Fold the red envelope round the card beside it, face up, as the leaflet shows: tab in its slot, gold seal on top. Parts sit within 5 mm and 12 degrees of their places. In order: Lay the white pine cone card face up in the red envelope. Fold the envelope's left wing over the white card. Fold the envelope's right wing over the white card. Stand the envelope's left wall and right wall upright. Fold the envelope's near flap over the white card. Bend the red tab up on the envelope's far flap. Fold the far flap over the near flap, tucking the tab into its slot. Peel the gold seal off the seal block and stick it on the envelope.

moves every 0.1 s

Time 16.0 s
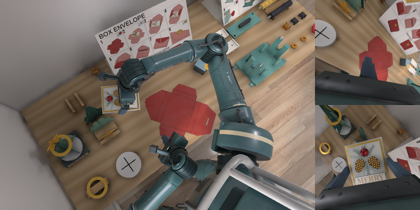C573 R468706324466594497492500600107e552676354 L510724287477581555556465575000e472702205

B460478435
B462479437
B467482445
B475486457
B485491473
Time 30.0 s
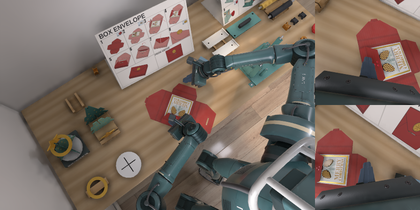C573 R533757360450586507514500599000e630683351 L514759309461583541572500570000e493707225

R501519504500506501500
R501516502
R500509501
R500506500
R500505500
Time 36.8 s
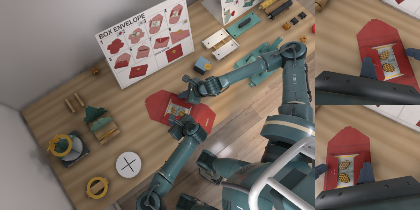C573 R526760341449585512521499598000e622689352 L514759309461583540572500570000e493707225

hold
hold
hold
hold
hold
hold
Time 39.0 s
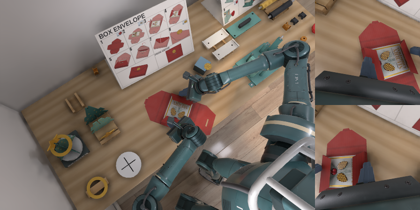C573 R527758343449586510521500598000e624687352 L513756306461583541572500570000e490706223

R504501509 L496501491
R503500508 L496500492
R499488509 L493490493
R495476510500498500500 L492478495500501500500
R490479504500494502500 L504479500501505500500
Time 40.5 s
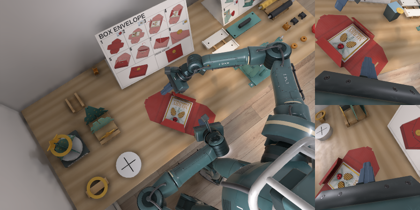C573 R505751342442577473462504593000e610692354 L547750307489578561598499519000e493703228

R480502493498484505500 L537504505502517501500e510500511
R481503493498483504500 L535505505503516501500e509499510
R481504493499483505500 L533506505502516500500
R481504493499483505500 L529509504501513500500
R484505493499484505500 L523512503501509500500
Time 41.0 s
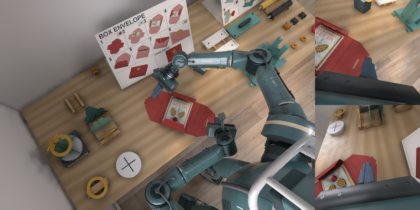C573 R494753338448571453435503576000e596700352 L566753310506576565599500490000e499704234

R485507494499487504500 L514517501501505500500
R487511496499491503500 L505520500501502500500
R491516498499494502500 L501515500
R497521499500497501500 L499509500
R500518499 L500506500
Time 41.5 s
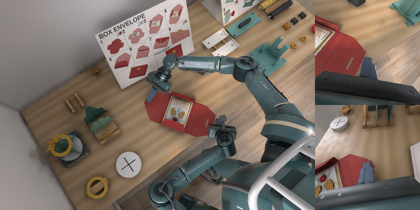C573 R489762336453568444423500564000e585706348 L570761310510575565599500485000e502708233

R500511500 L500505500
R500507500 L500505500
R500507501
R501508501
hold
hold
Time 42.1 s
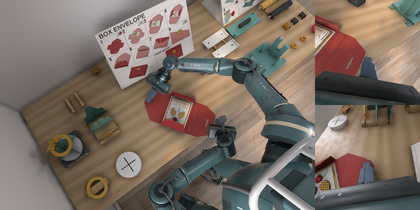C573 R488763336452567444423499564000e584707347 L570761310509574566599501485000e502709233

R501510500 L497503501
R500513500 L494502501498499500500
L492501502
R502513500 L491501503
L493498503
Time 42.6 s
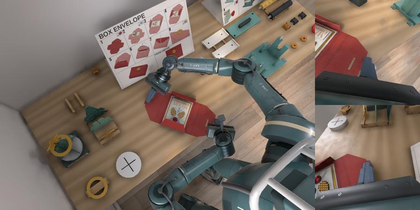C573 R487763336451567443423499564000e583708347 L568761310509575565599500486000e501708233

L495494502e496493501
L495490503e496491502
L494487503e496491502
L492483504e495490501
L490482504e493488500
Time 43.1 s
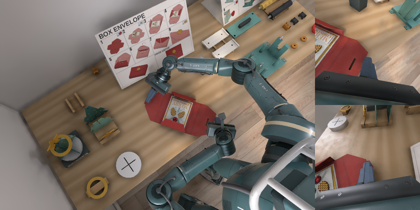C573 R487763336451567443423499564000e583708347 L567755311510576565599500485000e499704234

L487481505e492487499
L484482506e491487498
L480482506e489487496
L475484505e487487493
L471488501500499500500e484488488
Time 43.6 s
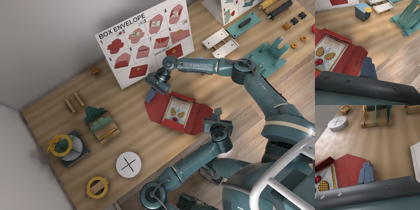C573 R487763336451567443423499564000e583708347 L560745312510575565599500485000e494697232

L470492496
L474503494
L479515493
L486526492
L490532490
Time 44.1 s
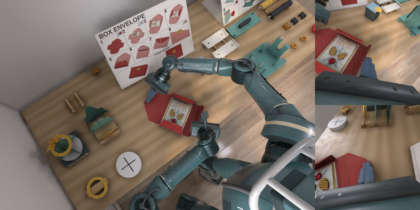C573 R487763336451567443423499564000e583708346 L549748309510575565599500486000e487698224

L491532490
L492527493e498512490
L495520496
L498514499
hold
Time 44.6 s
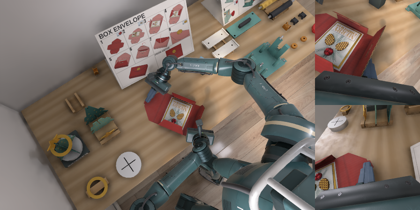C573 R487763336451567443423499564000e583708347 L546761306509575565599500486000e487705219

L498503501
hold
hold
hold
L491501498500501500500
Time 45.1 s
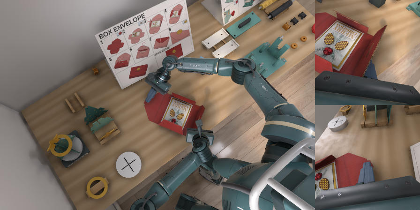C573 R487763336451567443423499564000e583708347 L546761306509575565599500486000e487705219

L485501494500502500500
L486499496
L492495500499501500500
L494493503
L493492504
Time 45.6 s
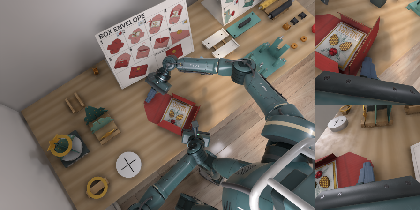C573 R487763336451567443423499564000e583708347 L542759304512576564599500483000e483702216

L491492505
L489493506
L489496506
L489497505e497493499
L490498505e498494500
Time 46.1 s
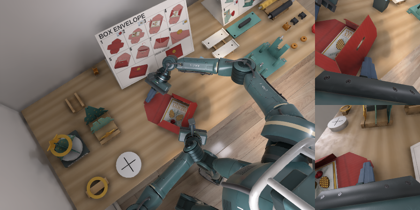C573 R487763336451567443423499564000e583708347 L538756306511576564599500483000e482698216

L492500504e499497500
L502502500e501502501
L512503496e503506502
L514502495e503506502
L509500497e502503501
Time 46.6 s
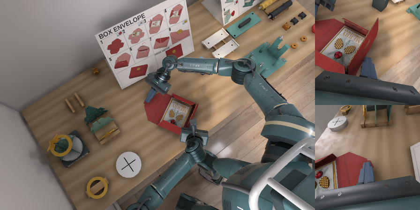C573 R487763336451567443423499564000e583708347 L540756305511576565599500483000e483699217

L502495500e500497501
L498491502e498493501
L497492502e498495500
Le498497499
hold
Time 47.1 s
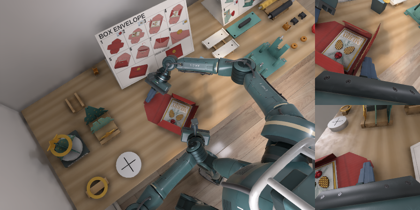C573 R487763336451567443423499564000e583708347 L540753305511576565599500483000e482698217

L499501501
hold
hold
L491499501500502500500
L483498502500504500500
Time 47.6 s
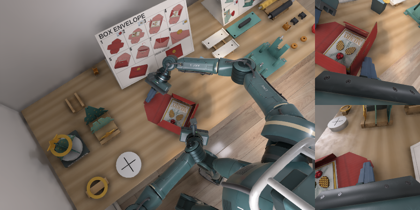C573 R487763336451567443423499564000e583708347 L539753305512576565598500482000e481697216

L482501503
L487504504
L489505505500500500500
L492506504
L494507503
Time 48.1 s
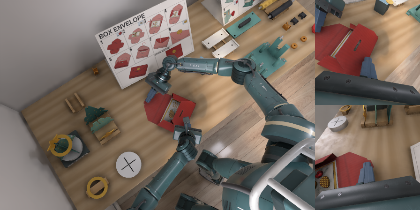C573 R487763336451567443423499564000e583708347 L533753307514575565598500479000e480695214

L498508501
L501510500
R503512500 L502511499e502505501
R500504500501504497500 L502510499e501502501
R495497502501508497500
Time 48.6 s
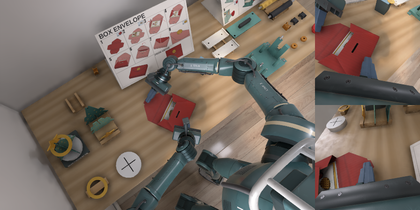C573 R487763336451567445425500566000e584707347 L533755307513574566598501480000e480696214

R483496508500507499500
R474498512500503500500
R481505508
R493508503
R500506502
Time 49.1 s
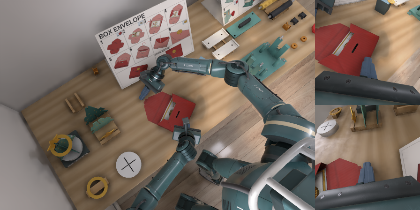C573 R479763340448568448429500570000e576708344 L533755307513574566598501480000e480696214

hold
hold
R503503500
R506502499
R508502498
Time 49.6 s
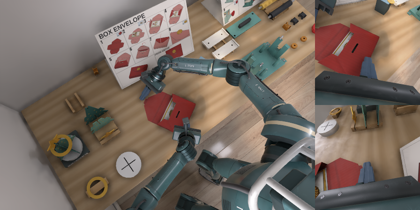C573 R481763339448568448429499571000e578708345 L533755307513574566598501480000e480696214

R508501497
R505500498
R503499499
R502499500
R501498500
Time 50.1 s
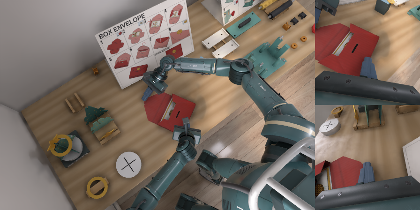C573 R483763338448568448429500570000e581707346 L533755307513574566598501480000e480696214

R502498499
R502499499
R503501499
R503501499
R503502499
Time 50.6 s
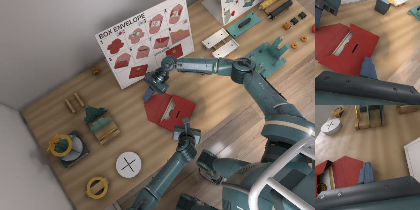C573 R484762338448568448429500571000e583707347 L533755307513574566598501480000e480696214

R502503499
R502506500
R501507500
R501507500
hold
hold
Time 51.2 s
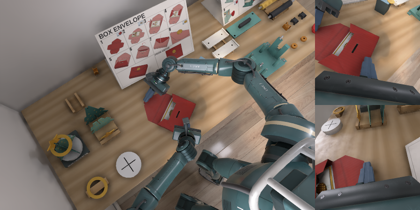C573 R485763337448567448429499570000e583708347 L533755307513574566598501480000e480696214

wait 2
R498501500
R495497501
R489496504
R485499507
R489504505
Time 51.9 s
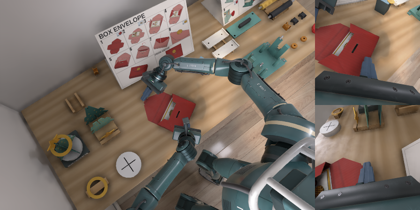C573 R482762338448568448429500570000e579707345 L533755307513574566598501480000e480696214

R496508502
R501506500
R504503499
R506503498
R506503498
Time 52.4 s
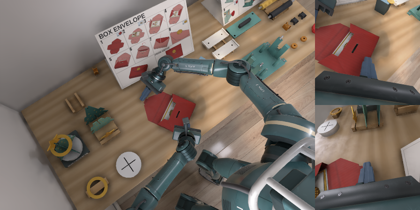C573 R481763339447568448429499571000e579708345 L533755307513574566598501480000e480696214

R505503498
hold
hold
R503502499 L500512499
R504502499 L500513500
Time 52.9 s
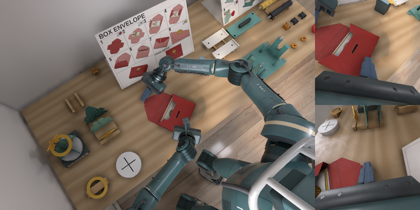C573 R481763338447568448429499571000e580708346 L533755307513574566598501480000e480696214

L499513500
R502502500
R501501500
R501500500
R500499500
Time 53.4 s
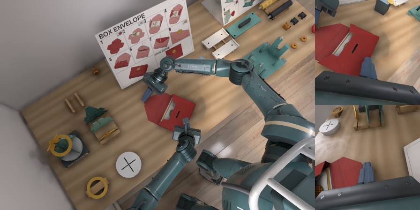C573 R483763338448568448429500571000e581708346 L533755307514574566598500479000e480696214

R501498500
R501498501
R502500501
R502501500
R503501499
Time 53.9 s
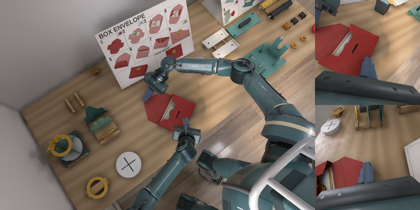C573 R484762337448568448429500570000e582707347 L533755307514574566598500479000e480696214

R503502499
R502504499
R501506500
R500507501
R500507501
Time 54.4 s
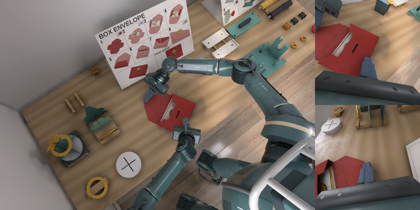C573 R485763337448568448429499570000e583708347 L533755307514574566598500479000e480696214

hold
hold
hold
hold
R498502501500492499500
R495497502500485499500
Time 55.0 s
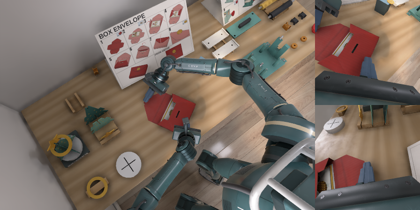C573 R485763337450568446426500567000e581708346 L533755307513574566598501479000e480696214

R488497504500489499500
R485499507
R490505505
R496507502 L500513499
R500505500
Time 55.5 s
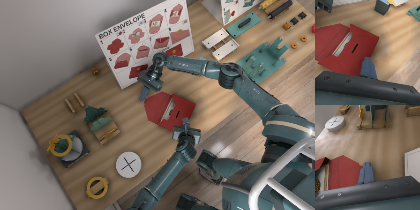C573 R480763339457568441420500560000e570707342 L533755307514574566598500479000e480696214

R502503500
R504503499
R505502499500500500500
R504501499
R502499500
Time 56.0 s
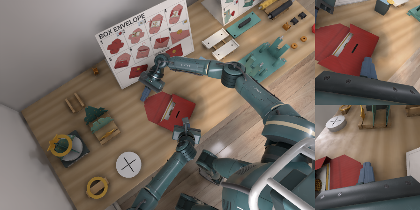C573 R481763338456568441420499560000e573708343 L533755307514574566598500479000e480696214

R501496500
R501494500
R502493500
R502494500
R502497500
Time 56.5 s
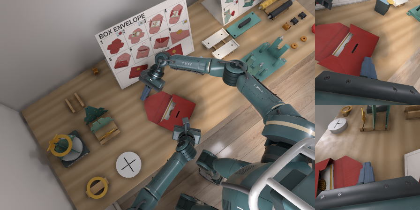C573 R482759338456568442420499560000e574706344 L533755307514574566598500479000e480696214

R501499500
hold
hold
R501498500
R502496500
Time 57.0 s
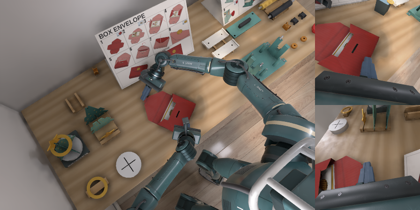C573 R482758338456568442420500560000e575706344 L533755307514574566598500479000e480696214

R503494499
R504493499
R503493500e505493505
R502493499
R503494499
